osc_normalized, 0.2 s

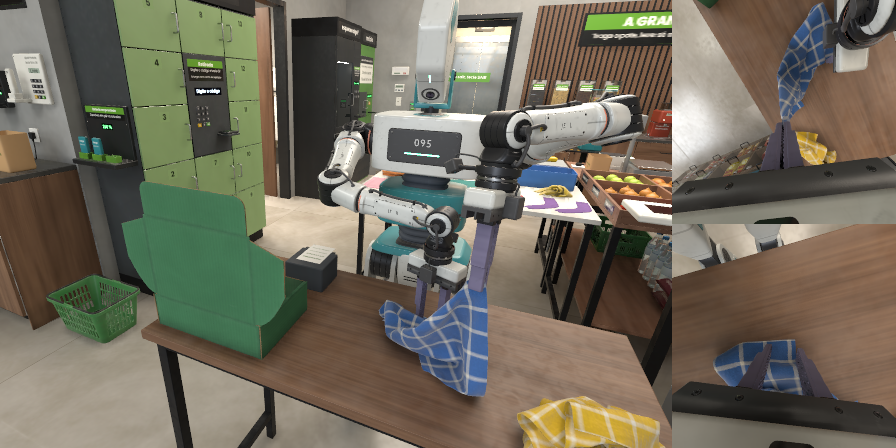R 406 113 17, 0 0 -100, 37 93 0, 45. L 578 206 237, 17 0 -99, -93 33 -16, 2. Base. Camera 1186 205 558, -85 -38 -36, -42 91 2

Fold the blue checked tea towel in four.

[-0.001, 0.001, -0.013, 0.000, 0.000, 0.000, 0.39, 0.000, 0.000, 0.000, 0.000, 0.000, 0.000, 0.94, 0.000, 0.000, 0.000]
